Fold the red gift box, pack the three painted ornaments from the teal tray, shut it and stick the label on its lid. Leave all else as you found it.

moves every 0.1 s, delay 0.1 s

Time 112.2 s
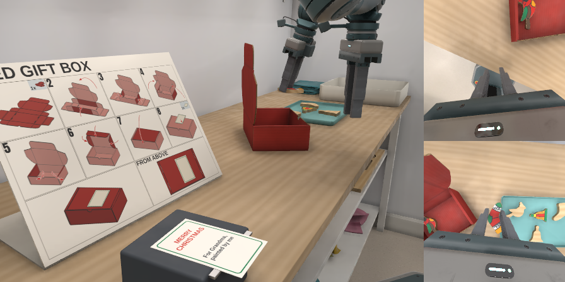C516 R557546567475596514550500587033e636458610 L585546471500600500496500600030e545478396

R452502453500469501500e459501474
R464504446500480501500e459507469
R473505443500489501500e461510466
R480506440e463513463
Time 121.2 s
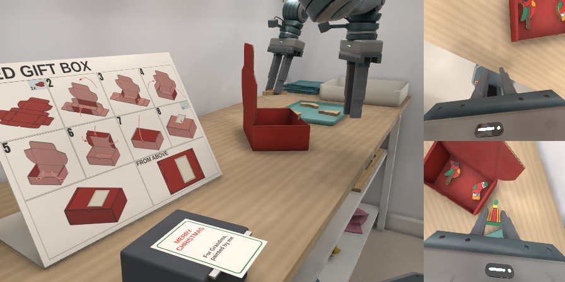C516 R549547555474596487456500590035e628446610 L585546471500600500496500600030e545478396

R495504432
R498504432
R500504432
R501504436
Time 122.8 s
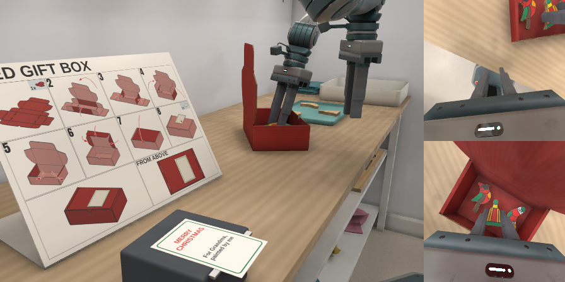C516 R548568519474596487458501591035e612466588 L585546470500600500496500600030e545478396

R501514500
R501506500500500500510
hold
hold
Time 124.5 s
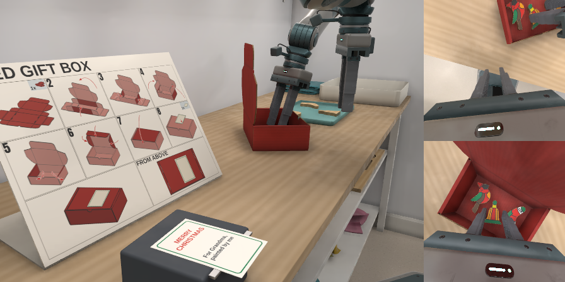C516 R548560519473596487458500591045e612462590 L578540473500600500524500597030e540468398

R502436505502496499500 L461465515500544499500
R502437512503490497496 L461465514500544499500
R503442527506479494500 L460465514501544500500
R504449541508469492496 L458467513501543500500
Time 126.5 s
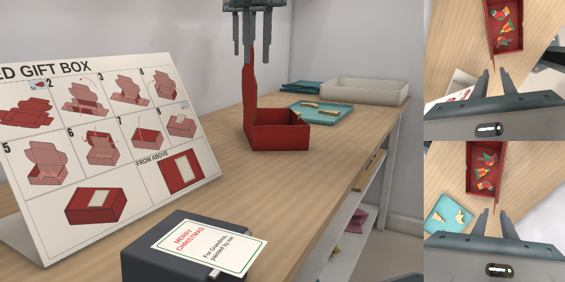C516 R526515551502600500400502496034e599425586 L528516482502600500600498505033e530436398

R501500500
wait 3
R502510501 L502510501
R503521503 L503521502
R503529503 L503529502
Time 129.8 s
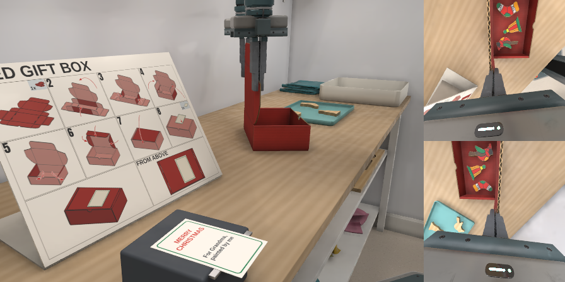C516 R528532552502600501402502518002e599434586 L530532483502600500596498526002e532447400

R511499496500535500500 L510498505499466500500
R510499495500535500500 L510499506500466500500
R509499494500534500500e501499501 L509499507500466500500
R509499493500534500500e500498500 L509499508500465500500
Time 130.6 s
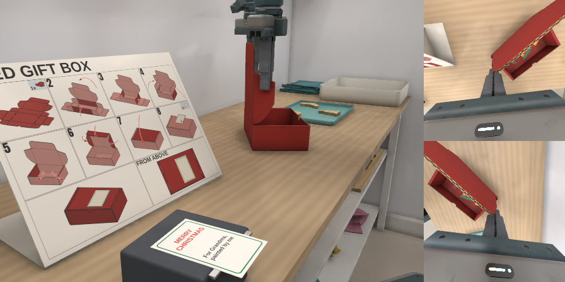C516 R533532548502600500443500582002e601433588 L535532487501600500550499587002e533451403

R505499490500534500500e497501496 L504499510499466499500
R503499489500534500500e495500494 L503499510499466500500
R502498489501534501500 L503499510500466500500
R503499490501533502500 L504500510500467502500e501506511
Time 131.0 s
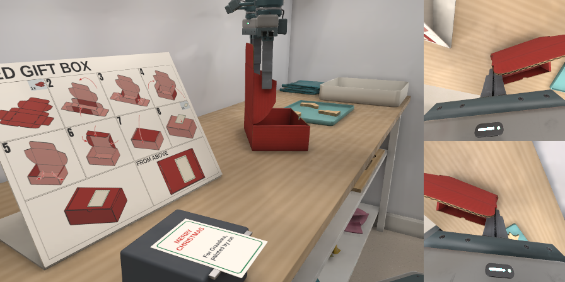C516 R535532545502600500481500598002e600433588 L536532490502600500511500599002e533454406

R510503494499523511500 L510503507500477510500
R518507498499512521500 L518507505499489520500
R525510501499503528500 L525510503499497528500
R526513502499500530500 L527513502498499530500
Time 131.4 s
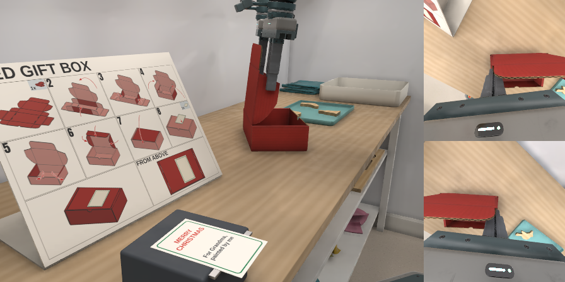C516 R539535543482598500506501600002e608433597 L541535492482598499486498599002e534458411

R524515501499499530500 L524515501498501530500
R521517500499498529500e552550529 L520516500497502529500
R518519499500497529500e558564523 L518518499497502529500
R516520500500497529500e561568516 L517519499497502529500
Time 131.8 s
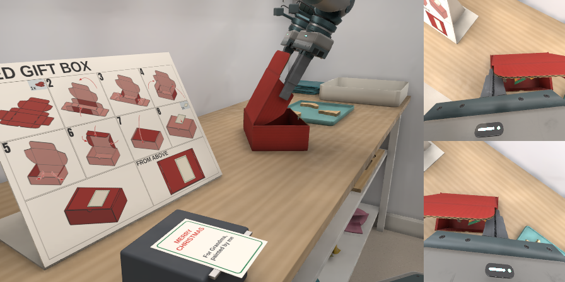C516 R547540544448585499503503600002e627448608 L548541493448585498489496599002e539467424

R515521500501497528500 L515520500496502528500
R513521501501497527500 L514521500496502527500e525523550
R510518500501498522500 L510516500497502522500e519508550
L505509500498501514500e511499535
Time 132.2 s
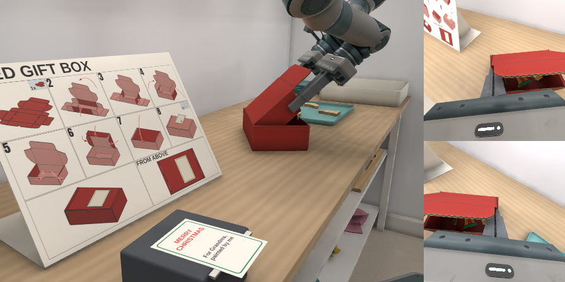C516 R551547544423563497499504600002e647470610 L553548493423564497493497600002e547475441

R502504499501499505500 Le504497517
hold
hold
hold
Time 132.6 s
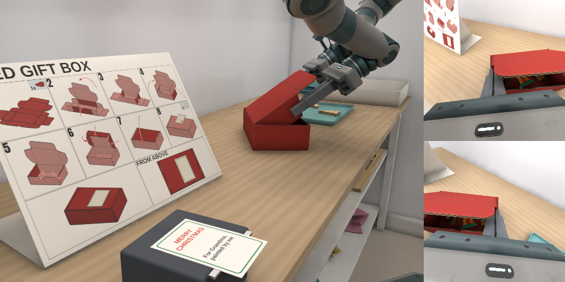C516 R552548544420559497498503600002e650472610 L554549493420560497494497600002e548475445

R501501498501500499516
hold
hold
hold
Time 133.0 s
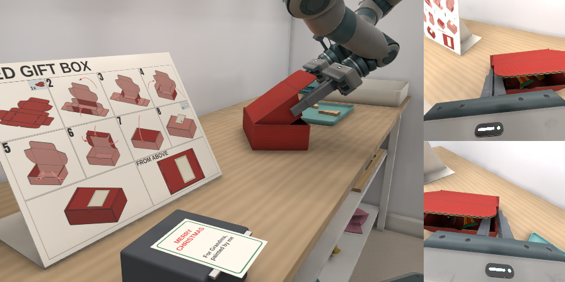C516 R552549544420560497498503600018e649473609 L554549493420560497494497600002e548475445

R507494500501500499500 L500500498500500500500
R520486502502499496500
R529480503502498494500
R530479504502498494500
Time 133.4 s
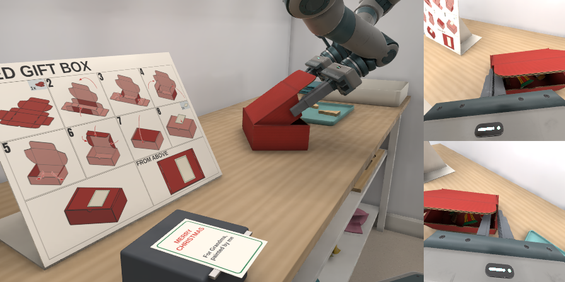C516 R556546545422562497498501600018e650471610 L553549493420561496494498600002e548475445

R522485512502498491500e503470515 L500499499
R510492526502499486500e493458515 L500499499
R499495533503495481506e483444515
R494495529504486478500
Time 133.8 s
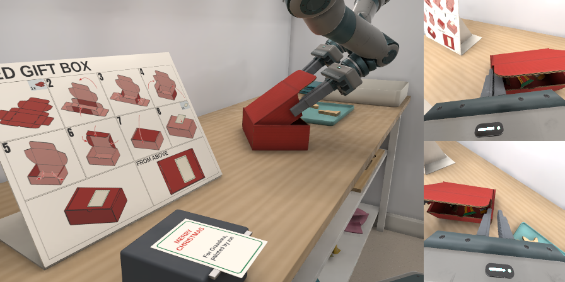C516 R562542552433574497495499600024e651456617 L554549493420560496494498600002e548475445

R493492521505478478508
R493490512505474481500
R494489506505474484500
R495490502505474485500
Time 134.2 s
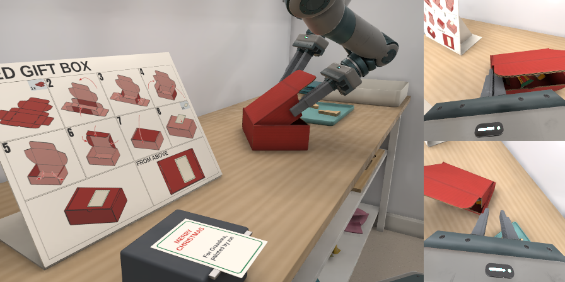C516 R560539558454588485466498594032e639432618 L553549493421561496494498600002e548475445

R496490502505474486511
R496490502504476488500e454444471
R496490502504478489500e466467476
R498491500503479489500e482491487
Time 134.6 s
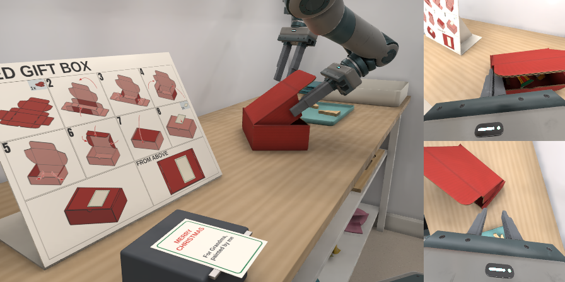C516 R558537559471594480442500581043e626415612 L553549493421561496494498600002e548475445

R499492499503479489523e490509494
R502492495501475486500e493525497
R505492490498469483500e486534492
R507491486495464479524
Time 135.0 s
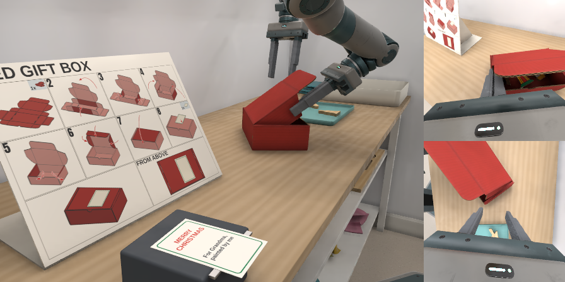C516 R557534559492597478422508562066e622415608 L553549493420560496494498600002e548475445

R508489482493459475500
R509487478493457474513
R509487467493461477500e445523444
R508489456495469482500e451518444
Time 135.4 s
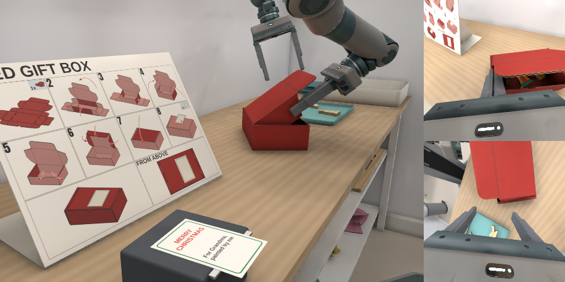C516 R560531553532592476409537518104e610426599 L553549493420560496494498600002e548475445

R506494444497482489500e462512452
R505498436499492495500e472508461
R503502436e477508466
R501506443e481509469
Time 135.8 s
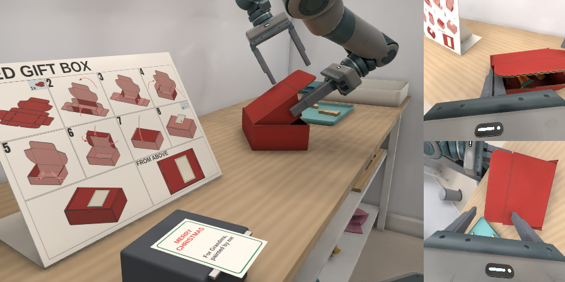C516 R561529531549585481413549497104e594430580 L553549493420560496494498600002e548475445

R499511459
R498513476
R499510489
hold
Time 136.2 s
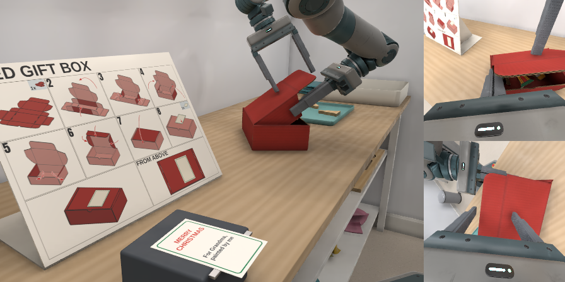C516 R561533520549585481413549497103e591433573 L553549493421561496494498600002e548475445

hold
R502501499
hold
L501498500500500501516
hold
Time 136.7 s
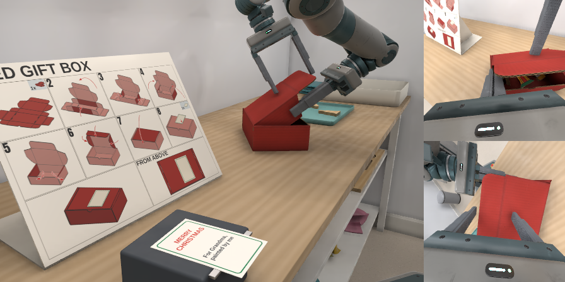C516 R560533520548586481413548497103e590433573 L553549493421561496493498600002e548475445

hold
hold
L504497500500501499500e498494504
L516490501500501497500e497479520
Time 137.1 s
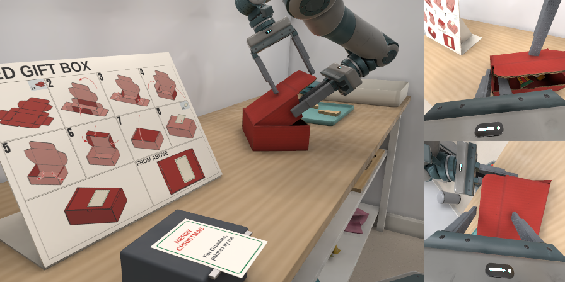C516 R560533520548586481413548497104e590433573 L553549493420560496493498600018e548475445

L527482501499502495500e497468533
L531479500498502494500e498468533
L527482494498501492500e496474519
L517489479499500487500e484478488
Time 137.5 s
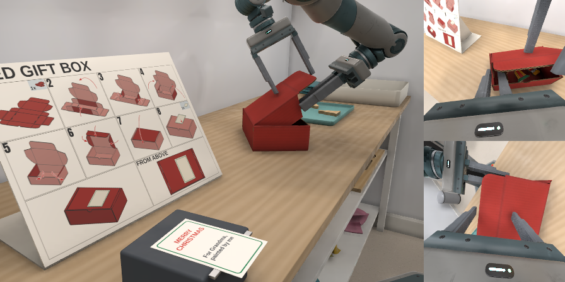C516 R560534520548586481413549497104e590433573 L560544493423564498496499600018e548467454

L503495465499501481497e471474456
L481497462495506475500e459455431
L463497469492513472493e457438418
L449497484492522472500e464428417
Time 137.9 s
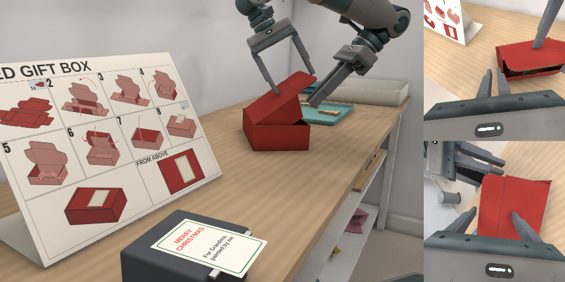C516 R561534520548585481413549497104e590434573 L561541483441581497500504600009e535451436

L443499497493528473500
L443501507496531476500
L447505512500533479500e493458455
L453507515503533483490e497464479
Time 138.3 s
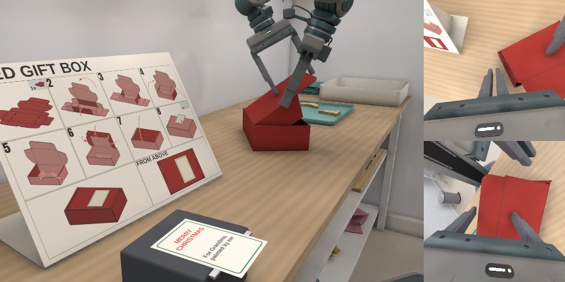C516 R560534520548585481413549497104e590434573 L543542481466594502530508595009e529434418

L460507517505531488500e498469496
L467506519506528491500e499479505
L472507519506527493500
Re499503497 L475507525509529498500e500510500
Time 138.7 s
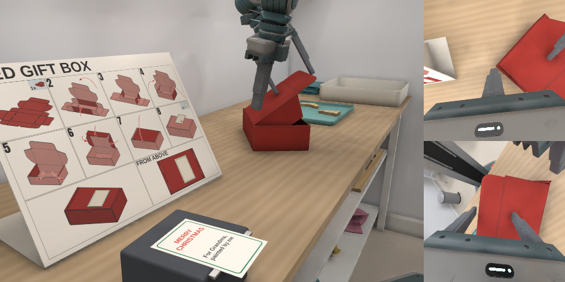C516 R560533520548586481413549497104e590434573 L527545487489598516566495575000e528422413

L481510539515536506500e502537487
L488512552522541513500e504554482
L494514559526543517500e505553492
L499516558525539518500e506546506
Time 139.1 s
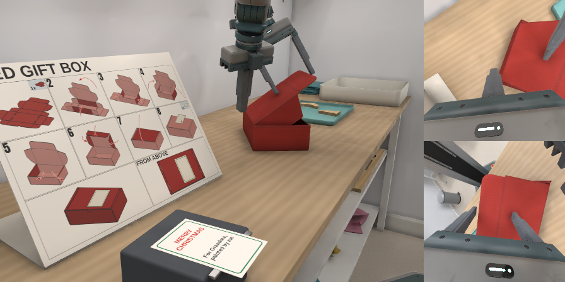C516 R560534520548586481413549497103e590434573 L520549501495592538592489538000e529435409

L505520550519528514500e508545513
L510526540511516509500e509542520
L513530532505507504500e510538525
L513528524e509529525
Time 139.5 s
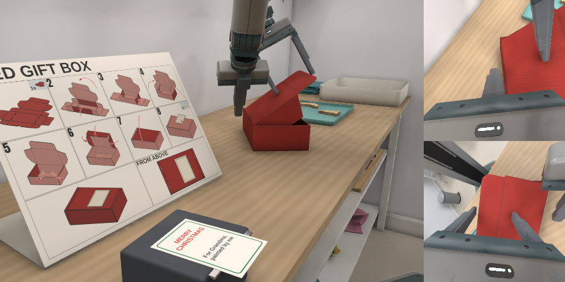C516 R560534520548585481413549497104e590434573 L520557518497582557600499506000e532449415

L509517514
hold
L503501501
hold
